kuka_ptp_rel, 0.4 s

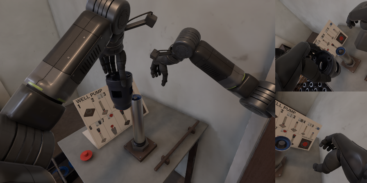R joints 69 21 -42 90 29 -92 38, 619 -132 383, 18 0 -98, 98 0 18, 56, tips 15 11 124, 21 83 126, 4 82 125, -13 82 122, -27 85 109. L joints 91 18 -56 85 56 -100 46, 559 57 465, -1 -2 -100, -99 13 0, 80, tips 15 0 125, 22 -95 125, 3 -96 125, -12 -93 121, -27 -91 108. Torso joints 323. Base. Camera 117 183 665, 80 -33 -50, -42 -90 -7

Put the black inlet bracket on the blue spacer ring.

R: PTP_REL {A1 0.12, A2 0.01, A3 0.05, A4 0.03, A5 0.06, A6 -0.11, A7 -0.02}
R: GRIP(56.5)
L: PTP_REL {A1 6.06, A2 -8.25, A3 -7.85, A4 -11.18, A5 -6.38, A6 -0.37, A7 13.12}
L: GRIP(65.4)
SET_torso({t1 -1.0})
